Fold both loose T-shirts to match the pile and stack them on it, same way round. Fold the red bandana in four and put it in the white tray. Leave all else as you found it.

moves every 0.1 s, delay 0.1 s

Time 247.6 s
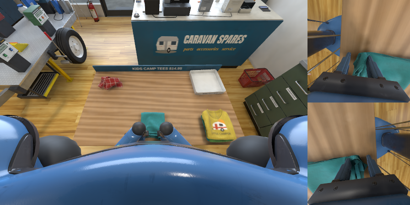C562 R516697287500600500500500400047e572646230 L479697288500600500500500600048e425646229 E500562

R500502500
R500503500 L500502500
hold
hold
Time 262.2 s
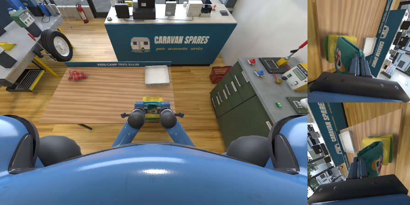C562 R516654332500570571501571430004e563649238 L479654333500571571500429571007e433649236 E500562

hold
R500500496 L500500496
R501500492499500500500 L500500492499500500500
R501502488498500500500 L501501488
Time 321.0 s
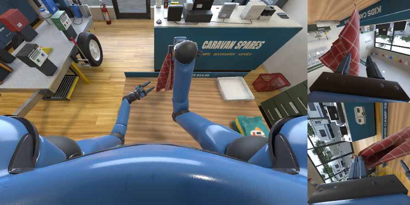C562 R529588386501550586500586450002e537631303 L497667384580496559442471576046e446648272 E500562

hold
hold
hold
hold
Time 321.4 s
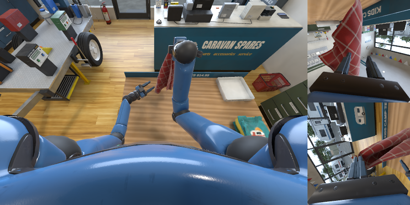C562 R529588386501550586500586450002e537631303 L497667384580496559442471576046e446648272 E500562

hold
hold
hold
hold
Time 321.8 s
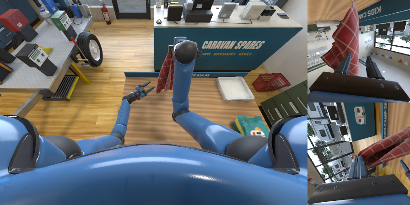C562 R529588386501550586500586450002e537631303 L497667384580496559442471576046e446648272 E500562

hold
hold
hold
hold
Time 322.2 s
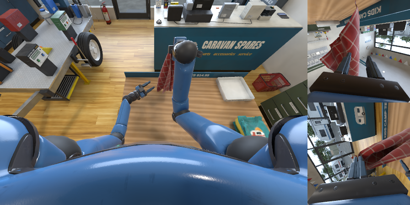C562 R529588386501550586500586450002e537631303 L497667384580496559442471576046e446648272 E500562

hold
hold
hold
hold
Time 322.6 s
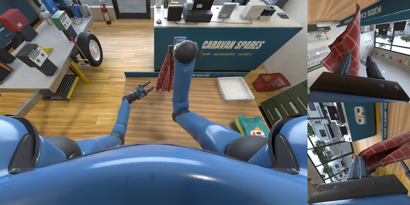C562 R529588386501550586500586450002e537631303 L497667384580496559442471576046e446648272 E500562

hold
hold
hold
hold
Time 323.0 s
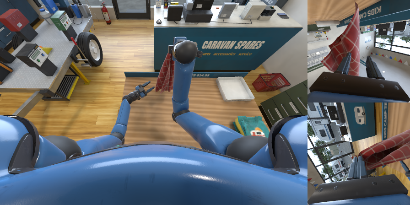C562 R529588386501550586500586450002e537631303 L497667384580496559442471576046e446648272 E500562

hold
hold
hold
hold
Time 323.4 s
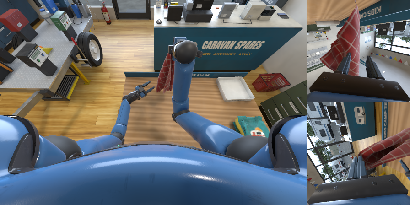C562 R529588386501550586500586450002e537631303 L497667384580496559442471576046e446648272 E500562

hold
hold
hold
hold
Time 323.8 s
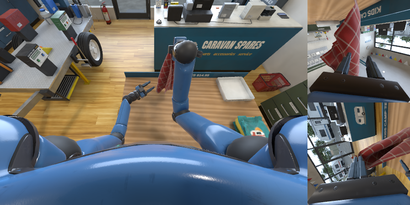C562 R529588386501550586500586450002e537631303 L497667384580496559442471576046e446648272 E500562

hold
hold
hold
hold
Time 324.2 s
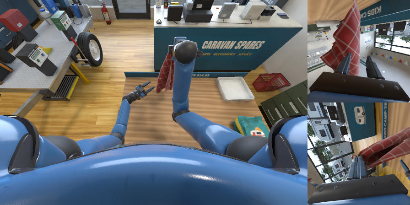C562 R529588386501550586500586450002e537631303 L497667384580496559442471576046e446648272 E500562

hold
hold
hold
hold
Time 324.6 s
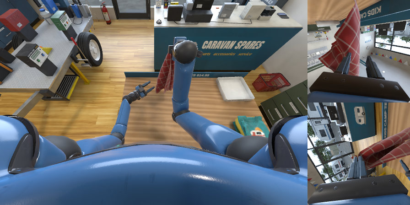C562 R529588386501550586500586450002e537631303 L497667384580496559442471576046e446648272 E500562

hold
hold
hold
hold
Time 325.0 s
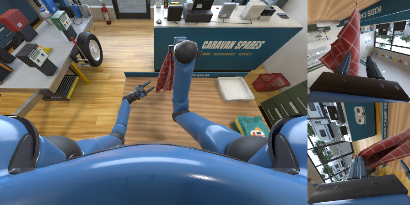C562 R529588386501550586500586450002e537631303 L497667384580496559442471576046e446648272 E500562

hold
hold
hold
hold
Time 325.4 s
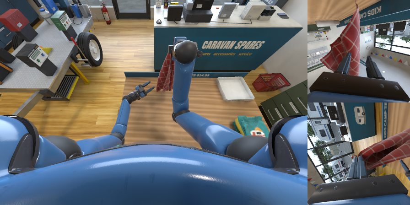C562 R529588386501550586500586450002e537631303 L497667384580496559442471576046e446648272 E500562

hold
hold
hold
hold
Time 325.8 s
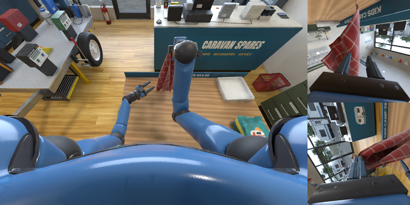C562 R529588386501550586500586450002e537631303 L497667384580496559442471576046e446648272 E500562

hold
hold
hold
hold
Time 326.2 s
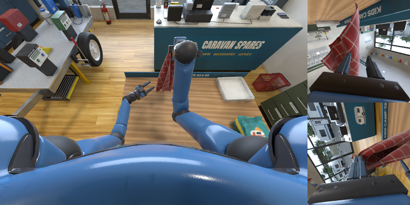C562 R529588386501550586500586450002e537631303 L497667384580496559442471576046e446648272 E500562

hold
hold
hold
hold
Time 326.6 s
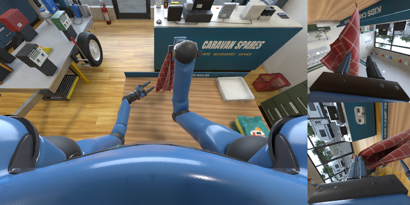C562 R529588386501550586500586450002e537631303 L497667384580496559442471576046e446648272 E500562

hold
hold
hold
hold
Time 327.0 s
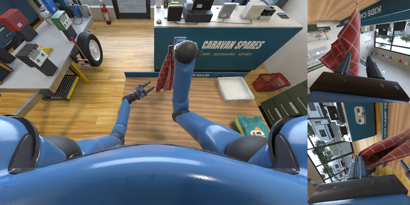C562 R529588386501550586500586450002e537631303 L497667384580496559442471576046e446648272 E500562

hold
hold
hold
hold
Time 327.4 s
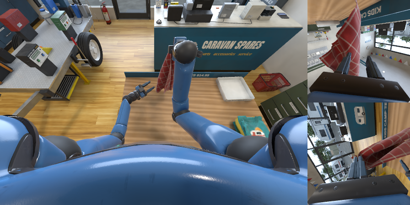C562 R529588386501550586500586450002e537631303 L497667384580496559442471576046e446648272 E500562

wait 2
L499500496499499500500
L499499492497498500500
L500498487495498500500
L500498484493498499500
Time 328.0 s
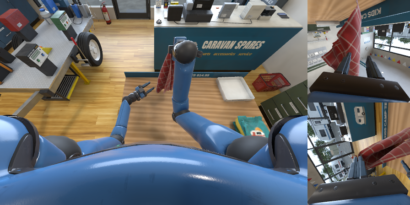C562 R529588386501550586500586450002e537631303 L497666382579498561441473576046e446648269 E500562

L500498480491497499500
L501497477490497499500
L503497475489497499500
L505497476489496499500
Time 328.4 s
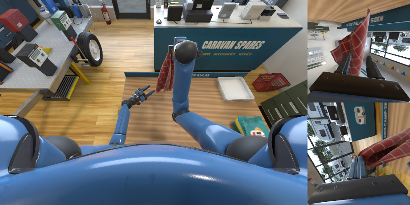C562 R529588386501550586500586450002e537631303 L497665373577506564437485576046e446650258 E500562

L508497477490496499500
L511497478491497499500
L513497479491497499500
L515497481491497499500
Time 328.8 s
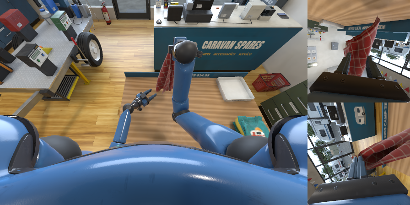C562 R529588386501550586500586450002e537631304 L501664363573516567433497574046e444650246 E500562

L518497484492498500500
L521497488494498500500
L520498493496499499500
L517499498497500499500
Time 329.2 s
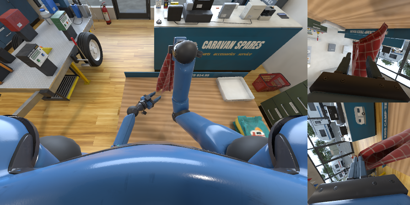C562 R529588386501550586500586450002e537631304 L509663357570523567430506571046e442650241 E500562

L513499501
L510500502
hold
hold
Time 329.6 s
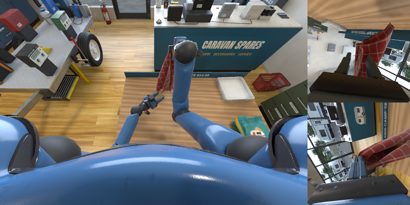C562 R529588386501550586500586450002e537631303 L514663357571523567430507571046e442650243 E500562

hold
L500499499500499500500
hold
L500500500
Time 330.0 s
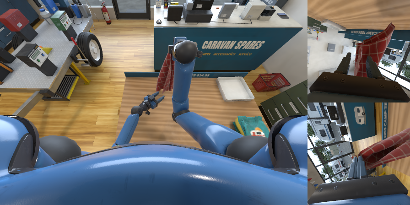C562 R529588386501550586500586450002e537631303 L514663357570523567430507571046e442650243 E500562

hold
L500500500
hold
hold
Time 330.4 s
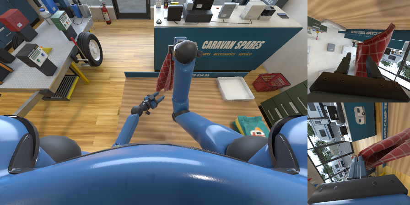C562 R529588386501550586500586450002e537631303 L514663357570523567430507571046e442650243 E500562

hold
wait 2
L502500503
L505501506
L507503509
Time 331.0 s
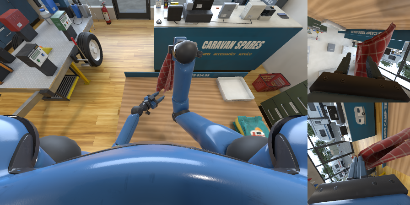C562 R529588386501550586500586450002e537631304 L515663358570523567430507571046e443650245 E500562

L509503512
L510504513499500500500
L509503513
L507503510
